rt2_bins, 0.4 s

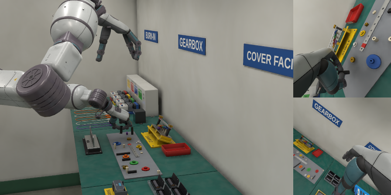R 630 -289 540, 0 0 -100, 100 0 0, 119, tips 21 -14 152, 30 130 154, 6 130 155. L 792 288 61, 16 48 -86, -95 30 -1, 0, tips 25 -42 133, 28 -69 136, 9 -56 79. Base. Camera 266 -1655 691, 32 92 -22, 94 -34 -2

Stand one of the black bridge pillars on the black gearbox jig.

0 128 128 128 128 128 128 0 128 128 128 128 128 128 128 128 128 138 130 127 174 113 125 255 128 128 128 128 129 128 128 128 128 128 128 128
